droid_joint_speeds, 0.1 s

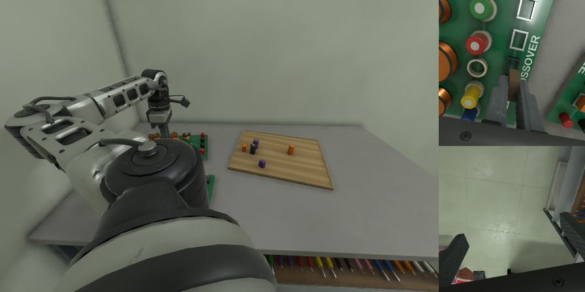R joints 159 36 -123 92 -39 104 -134, 353 -196 374, 0 0 -100, 0 100 0, 110. L joints 94 135 -86 91 -93 97 -58, 49 660 83, 0 0 -100, -26 -97 0, 11. Torso joints 316. Base. Head 72 33. Camera 67 85 409, 26 79 -55, 95 -31 0

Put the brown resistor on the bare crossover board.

[0.00, 0.00, 0.00, 0.00, 0.00, 0.00, 0.00, 0.00, 0.04, 0.02, -0.14, 0.00, -0.03, -0.11, -0.02, 1.00, 0.000, 0.000, 0.000, 0.00, 0.00, 0.00]
